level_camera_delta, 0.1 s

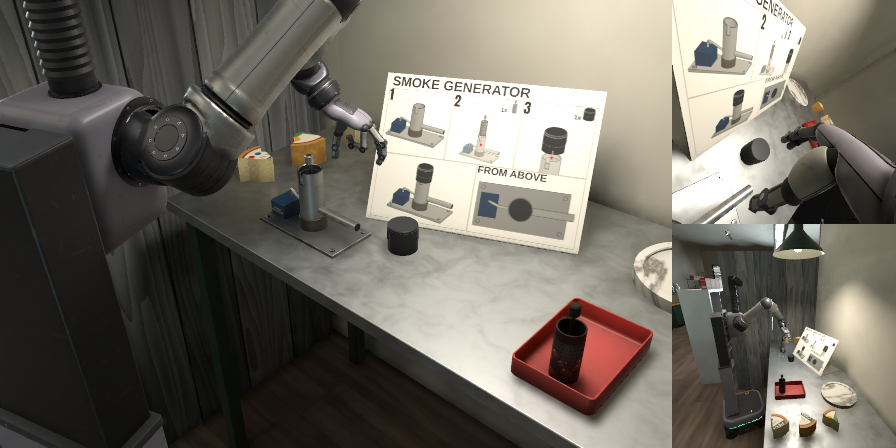R 14 532 1103, 1 100 -1, 94 -1 -34, 73, tips 12 -3 105, 20 82 106, 5 83 105, -9 34 55. Base. Camera 1563, -3 52 85, 100 5 0

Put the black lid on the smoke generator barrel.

R528507487501476501501t500500500i500500500m500500501r500500500 B500500500
